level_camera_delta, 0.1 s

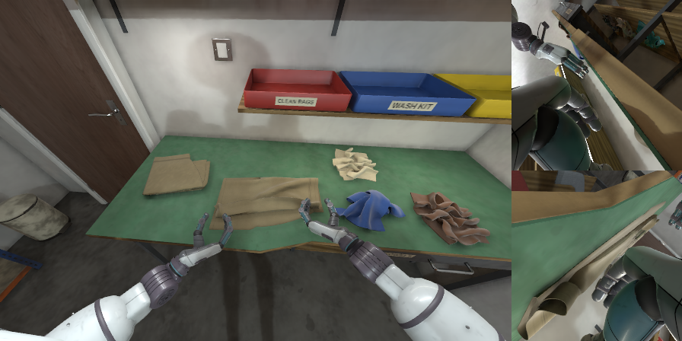R 250 586 386, 10 -2 99, -93 34 10, 51, tips 21 22 153, 30 94 154, 5 94 154. L -153 590 321, 9 -20 98, -99 -9 8, 51, tips 21 -22 153, 30 -94 154, 6 -94 154. Base. Head 6 46. Camera 1468, 0 72 70, 100 0 0

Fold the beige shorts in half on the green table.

R499498483493500505499t500500500i500500500m500500500 L497496483492500500499t500500500i500500500m500500500 B500500500
